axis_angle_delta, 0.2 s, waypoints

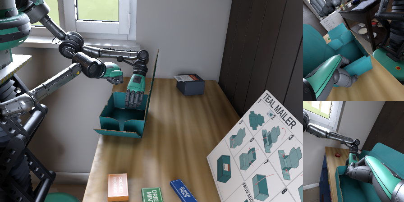R 377 56 1012, -2 45 -89, 62 70 34, 0, tips 37 71 100, 21 42 65, 5 40 72, -10 37 66, -22 37 66. L 451 184 866, -17 2 -99, 10 99 0, 5, tips 16 -39 123, 21 -60 124, 4 -60 125, -12 -60 121, -28 -63 109. Base. Camera 505 -940 1419, 4 90 -43, 100 -2 5

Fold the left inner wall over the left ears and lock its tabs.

right position: 0.0 0.0 0.0; thumb: -0.2 -0.5 0.3; index: 0.0 0.0 -0.2; middle: 0.0 0.0 -0.7; ring: 0.0 0.0 -0.3; little: 0.1 0.0 -0.8
left position: 0.0 0.0 -0.1; rotation: 0.30 0.22 0.93 0.1; gripper: 0.0; thumb: 0.1 -0.9 -0.3; index: 0.0 0.2 -0.1; middle: 0.1 0.5 -0.2; ring: 0.0 0.2 -0.1; little: 0.0 0.0 0.0
base: 0.0 0.0 0.0
